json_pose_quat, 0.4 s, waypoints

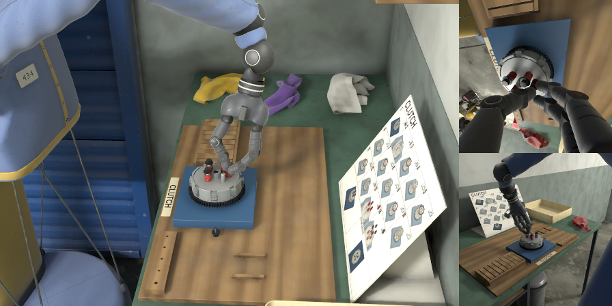R 694 -95 921, -17 -35 -92, 98 4 -20, 0, tips 0 -10 175, 15 10 178, -15 6 177. Base. Camera 1049 -1318 1805, -23 80 -56, 96 26 -3
{"arm": {"position": [0.694, -0.095, 0.921], "rotation": [0.059, 0.665, 0.719, -0.192], "gripper": 0.000, "thumb": [0.000, -0.010, 0.175], "index": [0.015, 0.010, 0.178], "middle": [-0.015, 0.006, 0.177]}, "base": [0.000, 0.000, 0.000]}

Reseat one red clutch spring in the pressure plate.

{"arm": {"position": [0.703, -0.094, 0.920], "rotation": [0.061, 0.666, 0.719, -0.190], "thumb": [0.000, -0.007, 0.174], "index": [0.015, 0.006, 0.176], "middle": [-0.015, 0.007, 0.177]}, "base": [0.000, 0.000, 0.001]}
